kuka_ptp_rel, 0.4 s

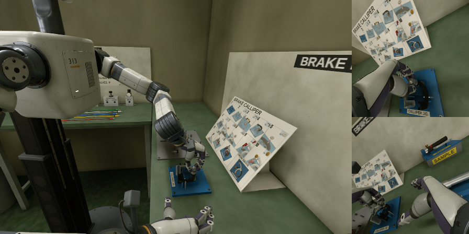R joints -2 40 -4 93 105 -37 6, 538 -264 84, 18 91 -37, 98 -20 0, 96, tips 15 -12 123, 21 106 124, 4 106 125, -13 107 122, -28 104 102. L joints 65 -4 -87 72 30 -99 110, 562 -83 68, 0 -2 -100, -82 -57 1, 16, tips 15 -30 125, 24 -61 126, 6 -62 126, -10 -40 66, -22 -39 60. Torso joints 790. Base. Camera 520 -575 474, -6 93 -37, 100 8 2

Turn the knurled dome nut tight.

R: PTP_REL {A1 -0.05, A2 0.14, A3 -0.11, A4 0.31, A5 -0.22, A6 0.22, A7 0.35}
L: PTP_REL {A1 1.98, A2 2.68, A3 -3.10, A4 4.25, A5 2.02, A6 3.98, A7 -3.63}
L: GRIP(0.4)
L: SET_thumb({thumb_x 0.6, thumb_y -4.1, thumb_z -1.2})
L: SET_index({index_x -0.9, index_y 2.3, index_z -0.7})
L: SET_middle({middle_x 0.1, middle_y 2.1, middle_z -1.4})
